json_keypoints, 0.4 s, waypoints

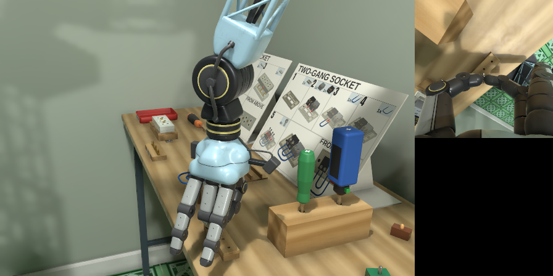R 374 -213 56, 0 -1 -100, -98 -19 0, 2, tips 0 -15 158, 30 110 169, 0 10 160, -30 109 169. Camera -110 -606 459, 70 62 -35, 66 -75 0
{"arm": {"points": [373.9, -212.3, 175.7, 384.8, -210.8, 55.7, 363.7, -214.9, 55.7], "thumb": [0.0, -14.7, 158.2], "index": [30.3, 110.2, 168.7], "middle": [0.0, 10.1, 160.1], "ring": [-30.3, 109.2, 168.7]}}

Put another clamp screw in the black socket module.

{"arm": {"points": [416.5, -163.8, 213.2, 426.5, -162.5, 93.2, 406.8, -166.2, 93.2], "thumb": [0.0, -12.8, 156.8], "index": [30.3, 115.1, 164.4], "middle": [0.0, 7.1, 158.4], "ring": [-30.3, 108.7, 169.0]}}
